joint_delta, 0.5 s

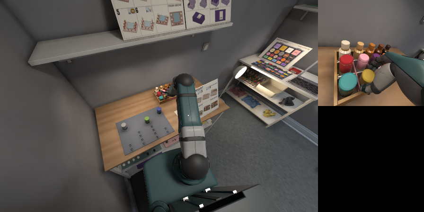R joints 14 61 85 -9 30, 731 -130 63, 22 25 -94, 80 -60 2, 53, tips 16 12 125, 24 80 126, 6 80 126. Torso joints 713. Base. Head -16 51. Camera 13 152 859, 60 -17 -78, -27 -96 0

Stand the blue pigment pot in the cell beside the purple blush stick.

R498461531508498499t499501500i500501500m500500500 B500500500
